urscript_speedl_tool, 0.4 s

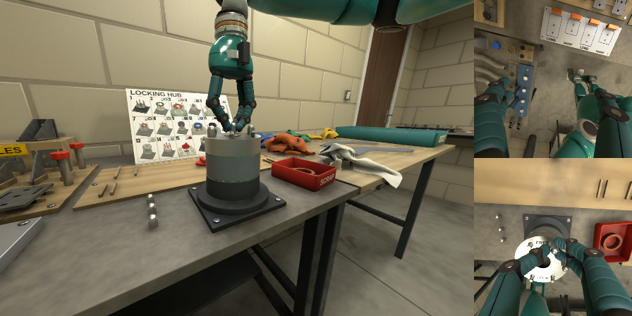R -10 16 334, 0 100 0, 81 0 58, 4, tips 0 -12 146, 12 9 147, -12 10 147. L -460 -247 -172, 0 100 0, 77 0 64, 126, tips 0 75 145, 12 -74 147, -12 -74 147. Base. Head -40 15. Camera 1016, 0 26 97, 100 0 0

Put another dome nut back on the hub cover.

speedl(in_tool([-0.004, 0.004, -0.002, 0.01, 0.01, -2.05]), a=5) # right
rq_move(215) # right
set_thumb([0.000, -0.020, -0.002]) # right
set_index([0.000, 0.017, 0.000]) # right
set_middle([0.000, 0.021, -0.002]) # right
speedl(in_tool([0.000, 0.000, 0.000, 0.00, 0.00, 0.00]), a=5) # left
rq_move(0) # left
set_thumb([0.000, 0.000, 0.000]) # left
set_index([0.000, 0.000, 0.000]) # left
set_middle([0.000, 0.000, 0.000]) # left
set_base([0.000, 0.000, 0.000])
set_head([0.00, 0.00])
